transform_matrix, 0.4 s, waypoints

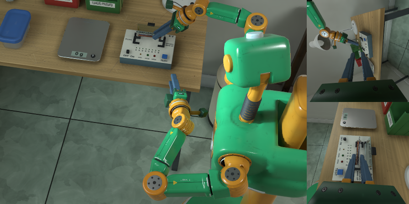R 372 -458 96, 66 -1 -75, -4 -100 -1, 13. L 283 -199 157, 23 -93 -28, 12 31 -94, 19. Camera 259 811 1434, 5 -58 -81, -99 -14 4
right matrix: 0.754 -0.039 0.656 0.372 -0.039 -0.999 -0.014 -0.458 0.656 -0.015 -0.755 0.096; gripper: 0.013
left matrix: -0.966 0.123 0.226 0.283 -0.179 0.310 -0.934 -0.199 -0.185 -0.943 -0.277 0.157; gripper: 0.019

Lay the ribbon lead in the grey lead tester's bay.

right matrix: 0.755 -0.042 0.654 0.372 -0.034 -0.999 -0.025 -0.462 0.654 -0.003 -0.756 0.094; gripper: 0.000
left matrix: -0.967 0.125 0.223 0.283 -0.176 0.308 -0.935 -0.198 -0.185 -0.943 -0.275 0.157
